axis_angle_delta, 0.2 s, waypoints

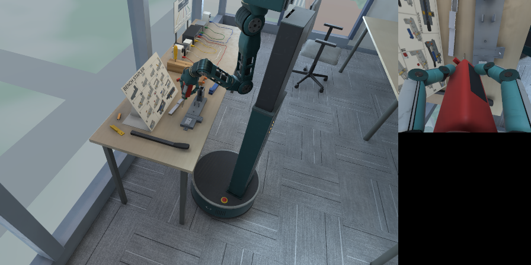R 318 117 192, 20 0 -98, -94 29 -19, 41, tips 0 -27 151, 24 14 151, -27 16 152. Base. Camera -261 1054 1024, 31 -62 -72, -86 -51 7

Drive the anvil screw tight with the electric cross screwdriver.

position: -3.3 3.8 0.2; rotation: -0.07 0.60 0.80 11.6; gripper: 2.7; thumb: 0.0 2.2 -1.0; index: -3.0 -1.3 -1.6; middle: 3.2 -1.8 -1.8
base: 0.0 0.0 0.0
